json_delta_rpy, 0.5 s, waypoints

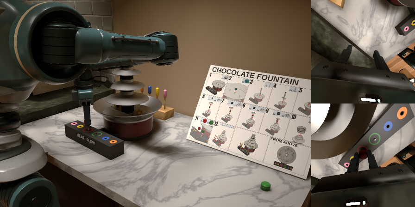R 274 -7 91, 0 -2 -100, -57 -82 1, 25. L 409 280 212, 4 -8 -100, -86 -50 1, 64. Base. Camera -318 -813 487, 73 60 -32, 64 -77 1

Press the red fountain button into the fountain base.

{"right": {"position": {"x": 1.4, "y": 3.5, "z": -6.4}, "rotation": {"roll": 0.3, "pitch": -0.2, "yaw": 0.2}, "grip": 0.00}, "left": {"position": {"x": -0.1, "y": -0.4, "z": 0.0}}}
